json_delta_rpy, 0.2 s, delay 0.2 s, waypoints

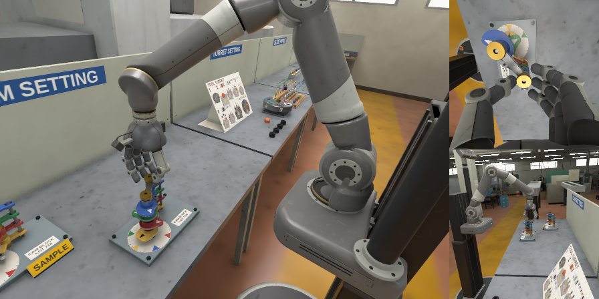R 532 231 1037, -1 0 -100, 100 2 -1, 28, tips 0 -27 176, 30 21 177, 0 25 178, -30 21 177. Base. Camera 37 608 1482, 47 -73 -50, -81 -58 9

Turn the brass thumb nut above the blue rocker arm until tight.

{"arm": {"position": {"x": 0.8, "y": 1.6, "z": 0.1}, "rotation": {"roll": 0.0, "pitch": -0.4, "yaw": -48.2}, "grip": 0.09, "thumb": {"thumb_x": 0.0, "thumb_y": 6.5, "thumb_z": -2.2}, "index": {"index_x": 0.0, "index_y": 1.0, "index_z": 0.0}, "middle": {"middle_x": 0.0, "middle_y": -2.9, "middle_z": -1.0}, "ring": {"ring_x": 0.0, "ring_y": 1.0, "ring_z": 0.0}}, "base": {"forward": 0.7, "left": 0.0, "turn_left": 0.0}}
